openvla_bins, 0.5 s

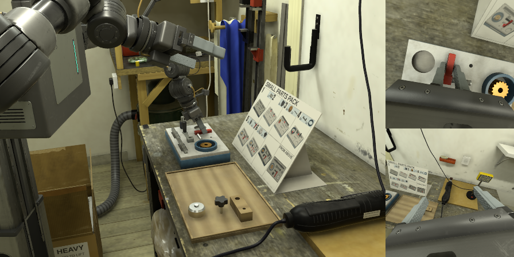R 22 -145 851, 86 24 45, 47 -3 -88, 110. L 44 4 1728, 43 79 44, 25 36 -90, 22. Camera 722, -4 -92 -38

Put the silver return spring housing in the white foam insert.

128 128 128 128 128 128 255 127 114 119 128 128 128 58
